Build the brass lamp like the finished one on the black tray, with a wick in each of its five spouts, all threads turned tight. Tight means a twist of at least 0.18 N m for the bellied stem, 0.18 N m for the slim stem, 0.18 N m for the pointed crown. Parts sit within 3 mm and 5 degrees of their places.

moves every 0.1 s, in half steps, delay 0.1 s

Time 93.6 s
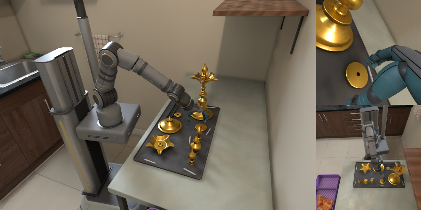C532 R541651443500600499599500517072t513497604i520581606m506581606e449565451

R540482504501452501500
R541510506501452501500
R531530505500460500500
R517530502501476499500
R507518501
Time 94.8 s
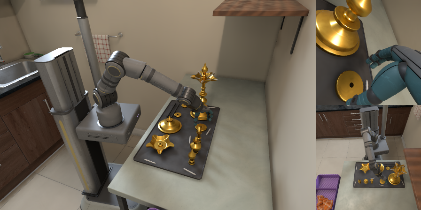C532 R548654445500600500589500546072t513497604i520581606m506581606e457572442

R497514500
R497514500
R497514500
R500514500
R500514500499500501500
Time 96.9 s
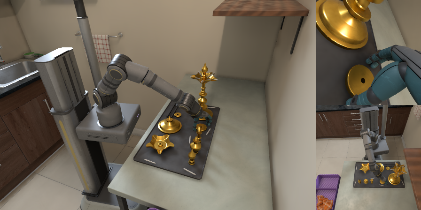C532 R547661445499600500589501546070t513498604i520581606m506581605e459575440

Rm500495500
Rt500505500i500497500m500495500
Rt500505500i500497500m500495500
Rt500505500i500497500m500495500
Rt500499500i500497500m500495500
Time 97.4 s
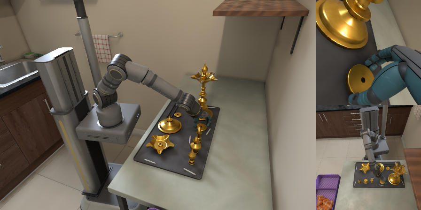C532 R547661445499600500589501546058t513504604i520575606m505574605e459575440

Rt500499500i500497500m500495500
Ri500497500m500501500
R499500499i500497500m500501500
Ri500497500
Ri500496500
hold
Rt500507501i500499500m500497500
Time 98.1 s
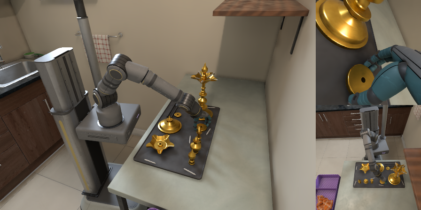C532 R547661445499600500589501546055t513503604i520570606m505572605e458575440

Rt500514500i500497500m500494500
Rt501519499i500494500m500492499
R500492500i499492499
R500480500i499491499m500491498
R493458502
R480438506
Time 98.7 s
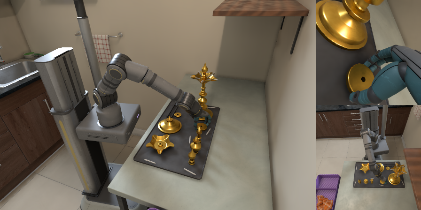C532 R547658445499600500589501546051t513507605i520570605m505571605e458573441

R452420513
R423410521
R393410526
R371422530500500500500
R361446529
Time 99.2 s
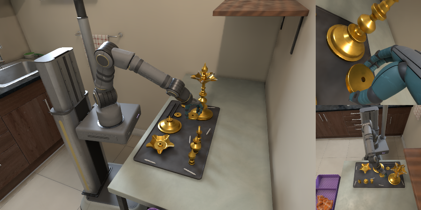C532 R533643448500600500589500546051t513507605i520570605m505571605e445564449

R365474522
R387500512
R418524503
R450530497
R476522497
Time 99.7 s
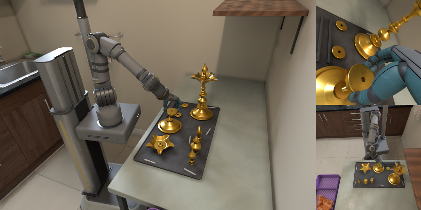C532 R509641451500600500589500546051t513507605i520570605m505570605e430558476

hold
hold
hold
R501500499
R501504499
R503508497
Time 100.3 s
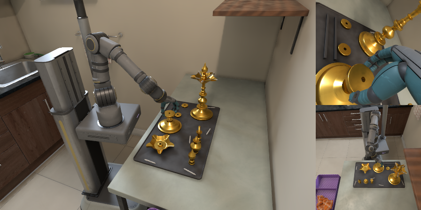C532 R508642451500600500589500546051t513507605i520570605m505571605e430558476

R503512497
R501512496501498501500
R500512497
R500512497
R501512499
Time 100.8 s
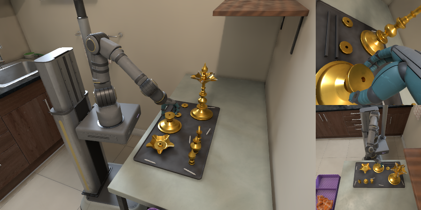C532 R508645451499600500588500547051t513507605i520570605m505570605e431558473

R501512499
R501512499
R500512500
R500512500
R500512500
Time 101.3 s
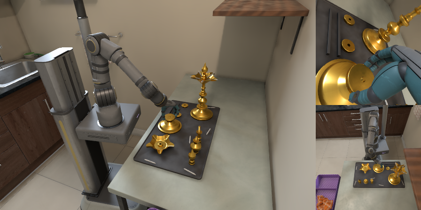C532 R508648451499600500588500547051t513507605i520570605m505570605e432558471

R501512499
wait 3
R500502500t500512499i499494499m500494499
Rt500504500i500498500m500498500
Rt500499500i500501500m500501500
R501500499t500499500i500502500
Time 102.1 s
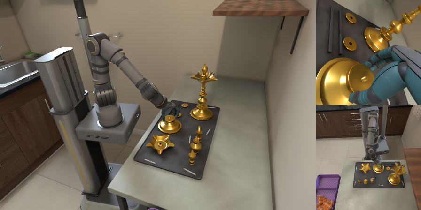C532 R508650451499600500588501547054t513505605i520571605m505572605e432558470

Rt500498500i500502500m500502500
Rt500498500i500503500m500503500
Rt500497500i500503500m500504500
Ri500504500m500504500
Rt500499500
hold
R500496500
R501482499
R501464496
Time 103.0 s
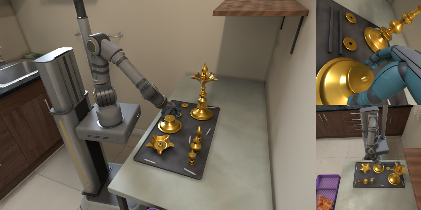C532 R508649451499600500588500547062t513502605i520576605m505577605e432558470

R507442484500498500500
R513424468500494500500
R528416441500486500500
R541416415500478500500
R556432391500476500500
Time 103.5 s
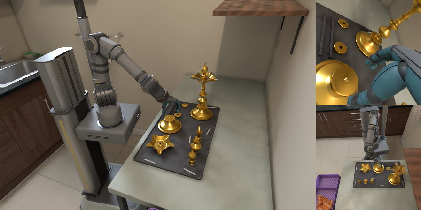C532 R511636445500600500586500551062t513502605i520576605m505577605e432558468

R568450377500478500500
R579480374500490500500
R585504374499504499500
R578528376499518499500
R565542383499526499500
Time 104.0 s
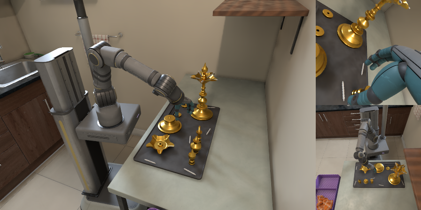C532 R524629423499600500580501560062t513502605i520576605m505577605e441564446

R544560407499526499500
R526572437497520497500
R512570467497512497500
R505560486
R503536494499504499500
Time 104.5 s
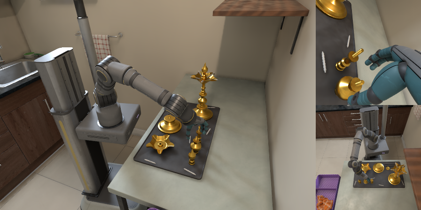C532 R533642405500600500588501547062t513502605i520576605m505577605e449575432

hold
R500504500
hold
hold
R501518501
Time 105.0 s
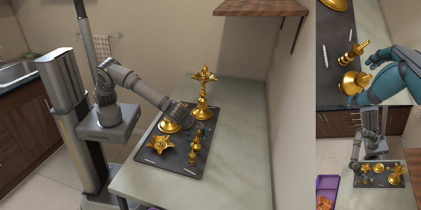C532 R533646404500600499589500546062t513502605i520576605m505577605e450575432

R501536501503498500500
R501548501
R501546501
R501530501
hold
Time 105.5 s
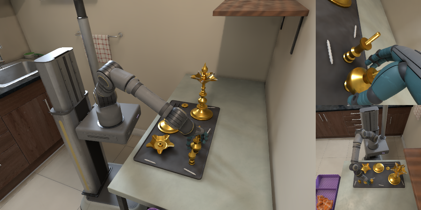C532 R533653404500600501589500546062t513502605i520576605m505577605e451578429

R500504500
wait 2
Rt500504500i500495500m500495500
hold
Rt500504500i500495500m500495500
Rt500504500i500495500m500495500
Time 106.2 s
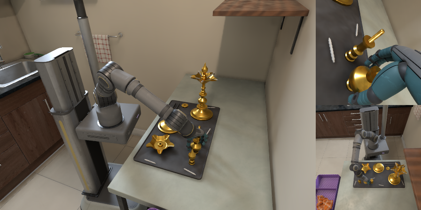C532 R533654404500600501589500546055t513505605i520572605m505573605e451578429

Rt500504500i500495500m500495500
Ri500495500m500495500
Rt500504500i500495500m500495500
Rt500504500i500495500m500495500
Rt500504500i500495500m500495500
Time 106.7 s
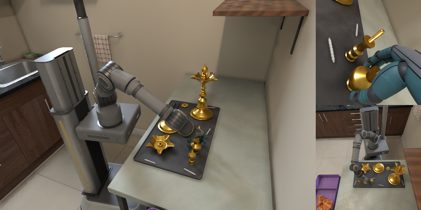C532 R533654404500600501589500546043t513510605i520565605m505565605e451578429

Ri500499500m500499500
Rt500512498i499495499m500496498
Rt501521496i499492498m500492497
R500492500t501523496i499490498m500490497
R501480501t501523495i499488498m500489497
R494458497m500488497
R484436491500498500500
R466414495500482500500
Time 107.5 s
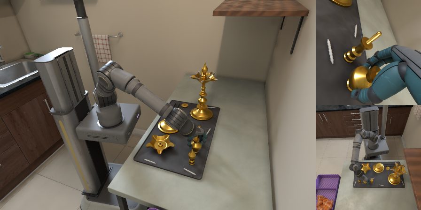C532 R533652405500600501589500546040t513512604i520564605m506564605e450577430

R448402514500456500500
R435404546500430500500
R431422580499414501500
R436440607500404500500e478474526
R441460625500400500500e485476530
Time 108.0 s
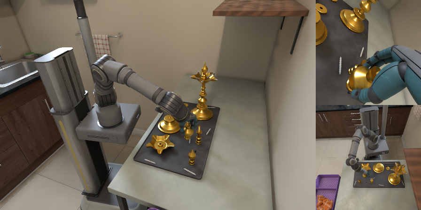C532 R523634409500600500569500572039t513512604i520563605m506564605e445572434

R446474633501400501500e491478533
R449486639500400503500
R455498636500406503500
R460512627501416501500
R471526601501432501500
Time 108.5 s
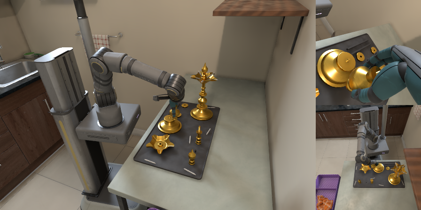C532 R512629436500600499506501600039t513512604i520563605m506564605e443567441

R481538570501450501500
R491536538500468500500
R495524517500482500500t502522496
hold
hold
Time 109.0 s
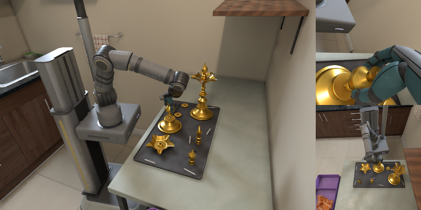C532 R507635451500600499470501595040t513512604i520563605m506564605e445566444

hold
hold
R501500499
R500504500503502500500
R499508499
R499510499
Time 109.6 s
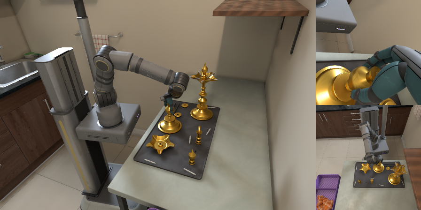C532 R507636451500600500470500595040t513511605i520563605m506564605e445566443

R499510499
R500508500t502523495m499489497
R500508500
R500508500
R500506500
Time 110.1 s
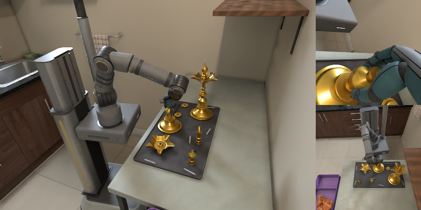C532 R507639451500600501470499595039t514512605i520563605m505564605e446567442

hold
hold
R503498500500522500500
R503498500500548500500
R501498501500588500500
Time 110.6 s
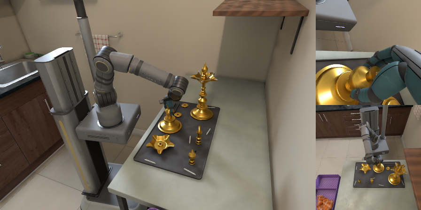C532 R507639451500600500480500598039t514512605i520563605m505564605e444566444

R501498501500618500500
R501498501500638500500
R503498500500646500500
R501498499500648500500
R501498499500650500500
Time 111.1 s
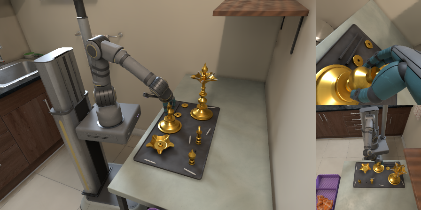C532 R507639452500600500568500574039t514511604i520563605m505563605e433558468

R501498499500650500500e464526685
R500498497500648500500
R499498499500648500500e485578689
R499498499500648500500
R500498500500648500500e536656690
